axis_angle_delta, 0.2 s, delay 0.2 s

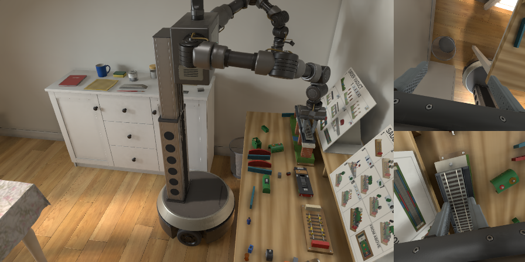R 621 -180 952, 0 0 -100, -100 -1 0, 32. L 482 440 1059, 0 0 -100, 0 -100 0, 110. Base. Camera 327 -1422 1716, -17 82 -54, 98 19 -3

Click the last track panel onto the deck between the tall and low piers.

right position: 0.0 0.1 -0.9; gripper: 0.0
left position: 0.0 0.0 0.0
base: 0.0 0.0 0.0
